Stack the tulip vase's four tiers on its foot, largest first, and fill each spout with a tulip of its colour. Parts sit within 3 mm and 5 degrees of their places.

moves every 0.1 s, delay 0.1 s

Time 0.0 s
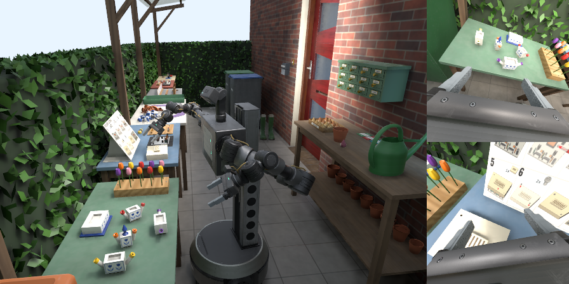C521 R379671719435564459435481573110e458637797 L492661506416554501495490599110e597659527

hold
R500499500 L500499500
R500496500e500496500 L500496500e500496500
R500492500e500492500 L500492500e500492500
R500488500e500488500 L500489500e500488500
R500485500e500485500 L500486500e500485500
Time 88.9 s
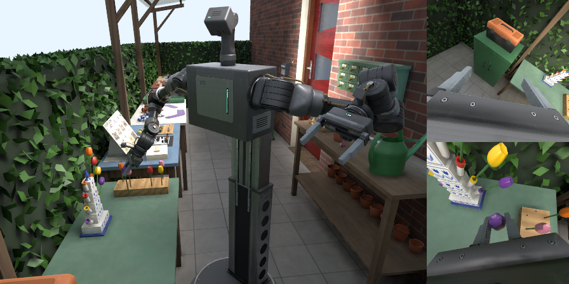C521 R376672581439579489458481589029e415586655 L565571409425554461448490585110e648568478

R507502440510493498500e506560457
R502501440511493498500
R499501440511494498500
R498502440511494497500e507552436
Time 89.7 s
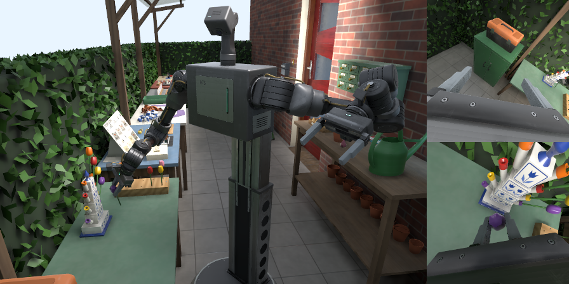C521 R376673534444583503443458570029e419627613 L565571409425554461448490585110e648568478

R482501444510495497500e488505430
R477500446510495497500e486497430
R474500447511495497500
R469500449510496497500
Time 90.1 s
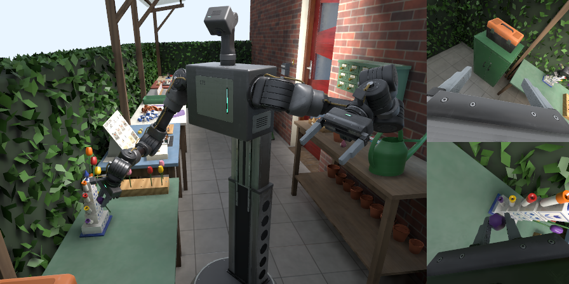C521 R369673512447584512436451559029e415630585 L565571409425554461448490585110e648568478

R467500452510496497500
R465501458509497497500
R466502464508497497500
R473506479506498498500
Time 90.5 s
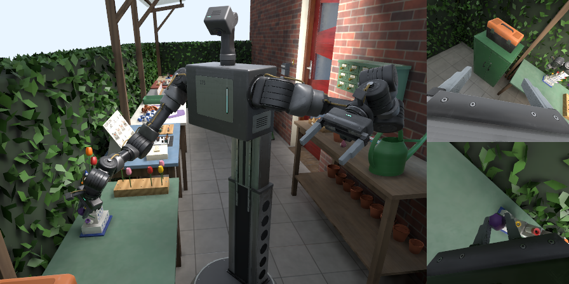C521 R356674493449584521431446549029e409622558 L565571409425554461448490585110e648568479

R482508493504499499500
R491508502
R497504503
hold
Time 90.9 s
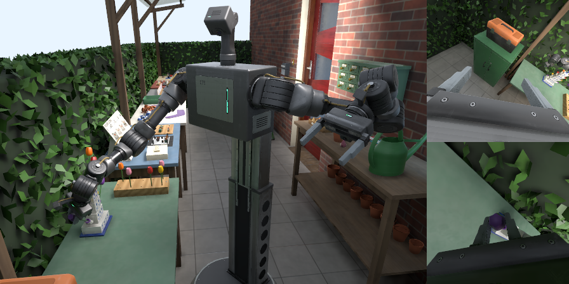C521 R350676489450583525430444545029e407613545 L565571409425554461448490585110e648568479

hold
hold
R499502502
R498504505500499499500
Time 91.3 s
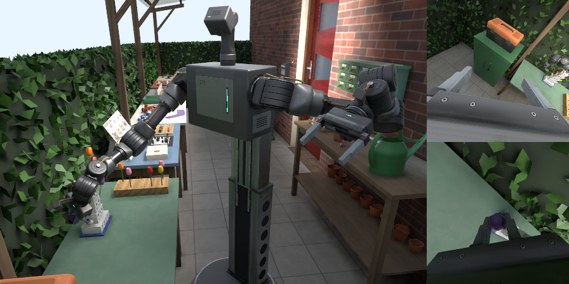C521 R350676490450583525430445545029e407614546 L565571409425554461448490585110e648568479

R499506508
R499507508
R500508509
R499508509
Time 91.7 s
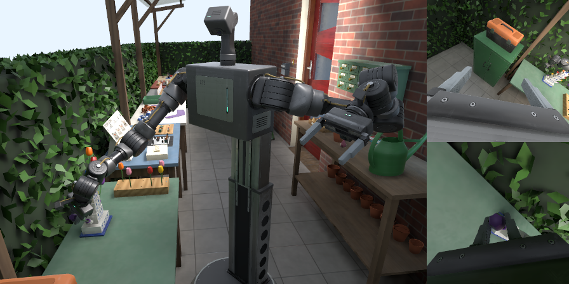C521 R350679492451583524429445544029e407615548 L565571409425554461448490585110e648568478

R500509511
R499511513
R500512514
R499512513
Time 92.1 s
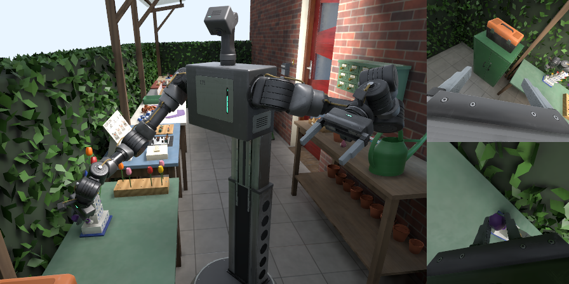C521 R349683497451583524429445544029e406616551 L565571409425554461448490585110e648568478

R500507508
hold
R500500500
hold
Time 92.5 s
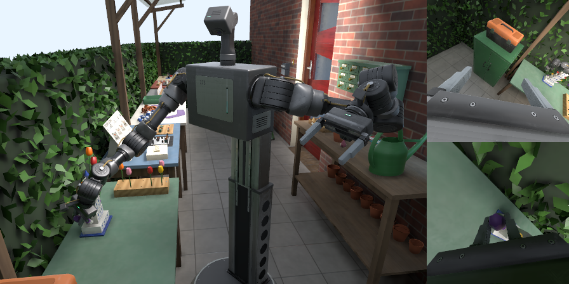C521 R349685500451583524429445544029e406618554 L565571409425554461448490585110e648568478

hold
R500500500500500500521
hold
hold
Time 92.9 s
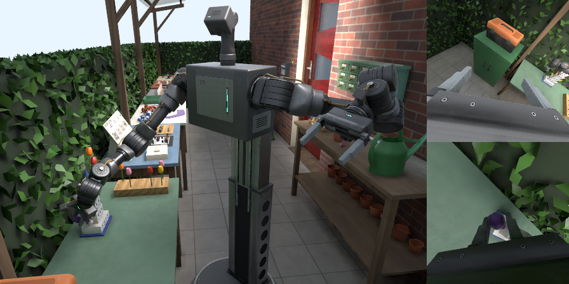C521 R349685500451583524429445544041e406618554 L565571409425554461448490585110e648568478

hold
R504493498
R510482495
R516475496499501501500
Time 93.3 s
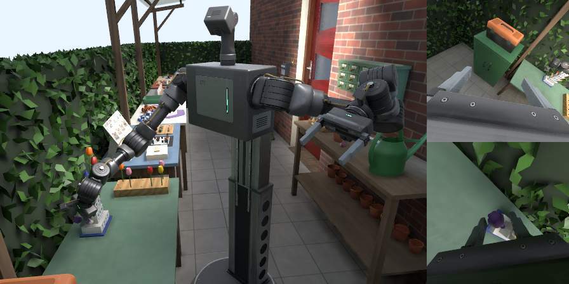C521 R350684499451583524429445544050e406618554 L565571409425554461448490585110e648568478

R519474500498502501500
R519481514497504503500
R519490532495508504500
R520498547492511506500
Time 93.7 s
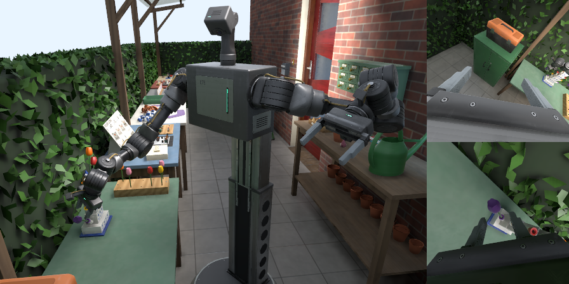C521 R357675501449583523432445549050e409622560 L566571409425554461448490585110e648568479

R520501554491514507500
R521502555491516507500
R522501554491517506500
R522501551491518506500
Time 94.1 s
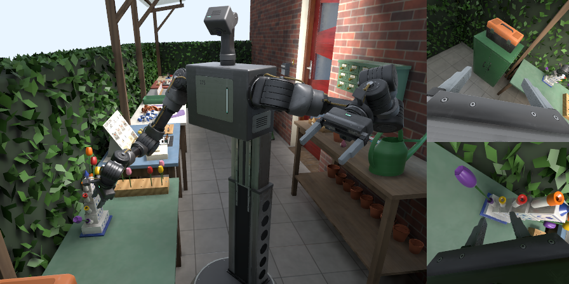C521 R365675522447581523448447567050e413629581 L565571409425554461448490585110e648568478

R520500549492518506500
R520500548492518506500
R519499548492518505500
R519500547493518505500e507492543
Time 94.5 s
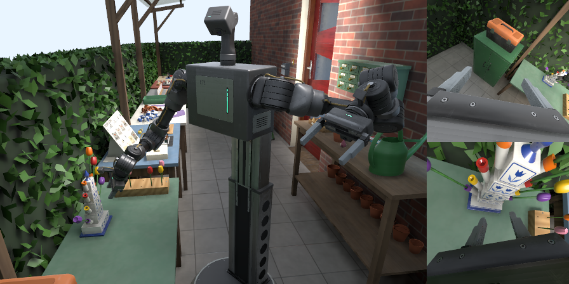C521 R373674541446580526470453583050e417629601 L565571409425554461448490585110e648568478

R519499545493518505500e506489540
R520499543493518505500e506487539
R520499543492518505500e508486538
R521500543493518505500e508485537
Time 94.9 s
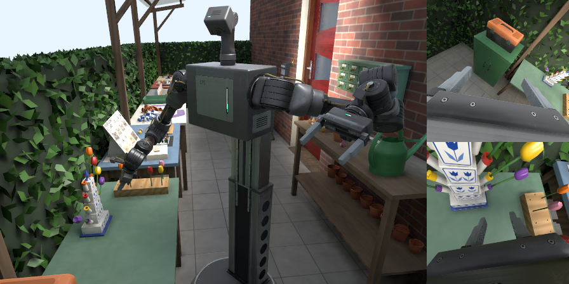C521 R380674559448580530495462592050e419625618 L565571409425554461448490585110e648568478

R521499542493518504500e508484535
R523499541493518504500
R524500541493519505500
R525500541494519505500
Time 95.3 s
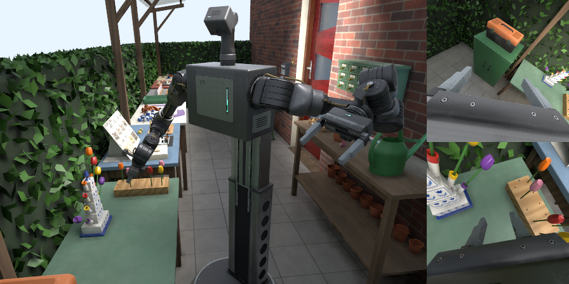C521 R388674576451580534520473594050e422619632 L565571409425554461448490585110e648568478

R525500539494518505500
R527501538494518504500
R528501537494519504500
R529501536494519504500
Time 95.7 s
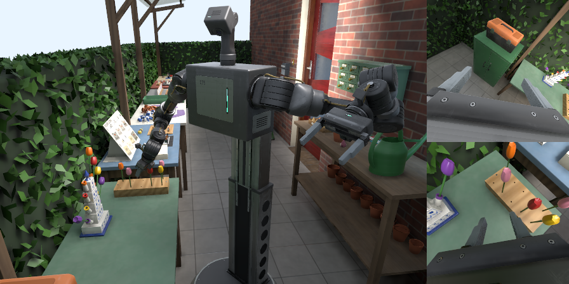C521 R398674592455581538545483588050e424610644 L565571409425554461448490585110e648568478

R530501536494519505500
R532502535494519504500
R533502534495519504500
R531505533495518504500
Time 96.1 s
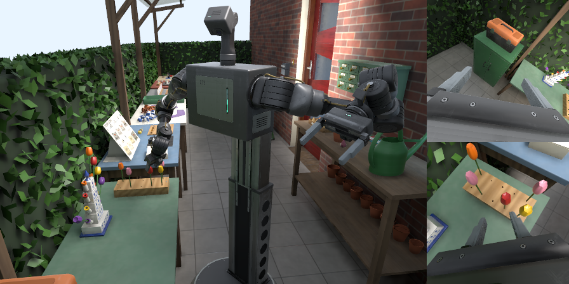C521 R410675606461582542567493574050e426601653 L565571409425554461448490585110e648568478

R529510532496517504500
R520518529497514503500
R507526522498508501500
R497530517499503500500
